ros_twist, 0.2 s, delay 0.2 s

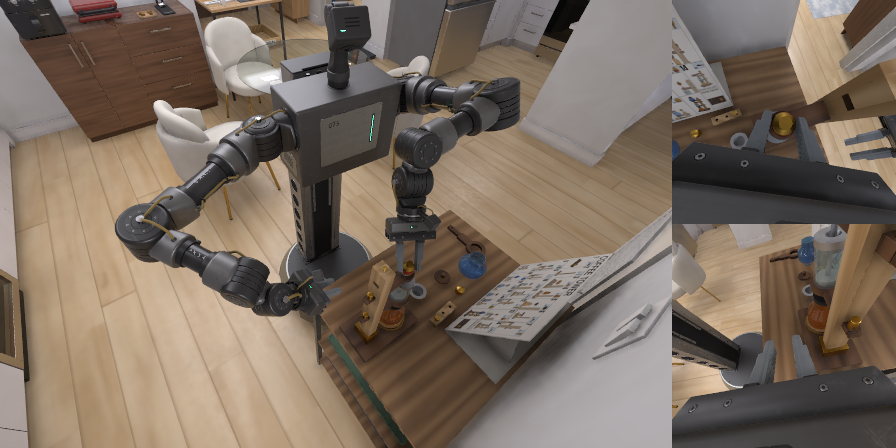R 458 -255 209, -7 80 -59, 100 9 -1, 24. L 552 -94 316, 52 -26 -82, -43 -90 1, 34. Base. Camera 795 -466 953, -54 34 -77, 52 86 2

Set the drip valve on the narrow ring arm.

right_twist: {linear: {x: 0.000, y: 0.000, z: 0.000}, angular: {x: 0.00, y: 0.00, z: 0.00}}
right_gripper: {position: 0.024}
left_twist: {linear: {x: 0.002, y: 0.000, z: -0.018}, angular: {x: 0.00, y: 0.00, z: 0.00}}
left_gripper: {position: 0.025}
cmd_vel: {linear: {x: 0.000, y: 0.000}, angular: {z: 0.00}}
